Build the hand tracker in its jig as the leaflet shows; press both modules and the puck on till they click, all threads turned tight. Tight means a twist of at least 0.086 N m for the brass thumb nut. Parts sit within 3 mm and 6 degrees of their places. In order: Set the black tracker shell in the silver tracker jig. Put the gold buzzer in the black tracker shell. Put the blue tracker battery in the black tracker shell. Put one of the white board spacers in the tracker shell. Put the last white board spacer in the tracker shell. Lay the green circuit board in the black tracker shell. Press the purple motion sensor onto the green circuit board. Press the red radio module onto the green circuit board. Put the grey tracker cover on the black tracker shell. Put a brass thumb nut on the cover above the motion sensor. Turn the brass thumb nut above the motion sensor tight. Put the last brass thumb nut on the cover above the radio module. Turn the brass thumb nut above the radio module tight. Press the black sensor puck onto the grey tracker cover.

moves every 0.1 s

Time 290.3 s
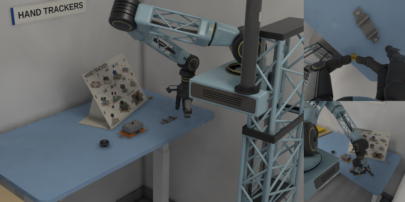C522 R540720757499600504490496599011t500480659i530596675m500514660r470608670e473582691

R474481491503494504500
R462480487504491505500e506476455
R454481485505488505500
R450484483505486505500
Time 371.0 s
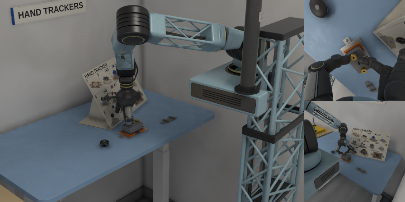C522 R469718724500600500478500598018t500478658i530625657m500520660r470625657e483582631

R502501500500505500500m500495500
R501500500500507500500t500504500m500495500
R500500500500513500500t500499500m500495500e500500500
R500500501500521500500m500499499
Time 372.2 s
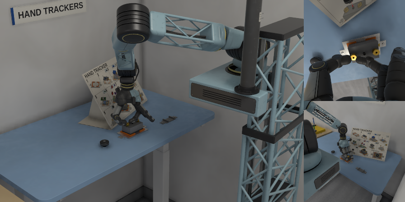C522 R470718724500600500589500546011t500480658i530615665m500514660r470614666e483580632

R500501501500541499500t500507496i500501499m500490495r500502499
R500501501500541499500e500499500
R501501501500541500500t500508496m500489494r500503497e500501500
R501501501500541500500t500509496i500501499m500488494r500501499e499502501
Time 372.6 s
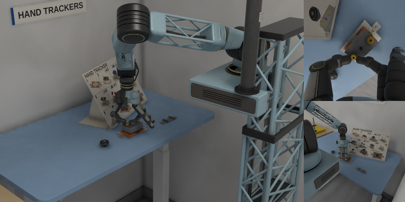C522 R470718723500600500599500487011t500480658i530613667m500514660r470615665e483580632

R501501501500541500500t500509495m500488493r500498502
R501501501500541500500t500510495m500487493r500494504e500500500
R501501501500541500500
R500501501500541499500i500503498m500485492r500497502e499501501
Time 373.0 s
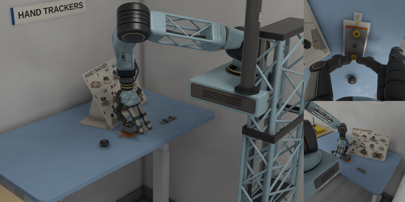C522 R469718723500600500574500432011t500480658i530611668m500514660r470610669e483579632

R500501502500542499500t500511494i500502498m500485491r500496502e499502501
R501501502500540500500i500502499m500484491r500496503e499502501
R501501501500527500500t500511494m500483490r500495503
R501501501500511500500t500512493i500496502m500482489r500495502
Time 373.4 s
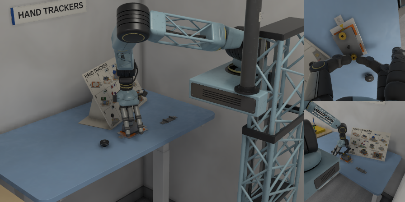C522 R469718723500600500534500406011t500480658i530613667m500514660r470606671e483580632

Ri500496502m500481489r500498501
Ri500496503r500497502
Rt500511494i500496503m500483490r500497502
Rt500505497i500498501m500492496r500498501
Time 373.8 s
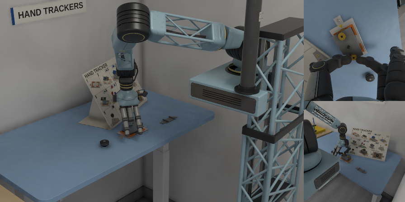C522 R469718723500600500534500406011t500480658i530607671m500514660r470602673e483579632

R502500501500498500500t500499500i500501499m500499500r500501499
R502499501500494500500m500501500
R502498502500489500500t500499500i500503498
R501498501499478500500t500498500m500502500e500499499
